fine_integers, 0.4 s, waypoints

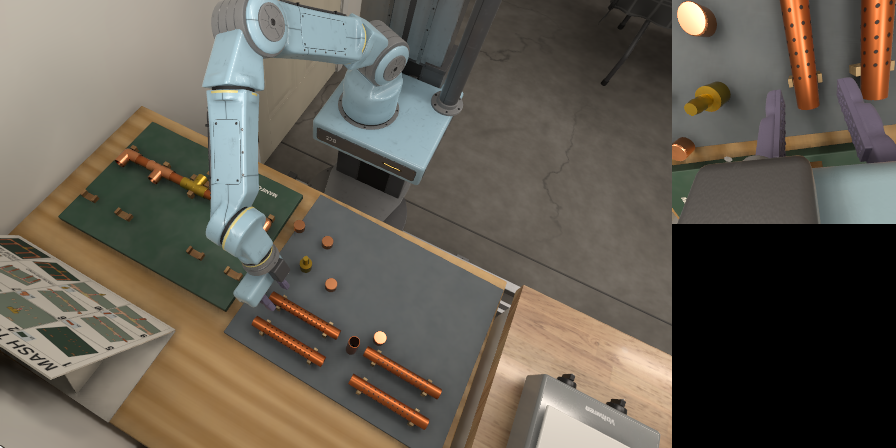R 633 70 65, 1 42 -91, 100 -3 0, 40. Base. Camera 873 254 883, -45 -17 -88, -46 89 7
63326,7008,6477,-20140,-19564,-4445,3971,0,0,0

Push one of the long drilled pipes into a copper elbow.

63331,8541,5120,-20259,-19457,-4484,3971,-1,3,0
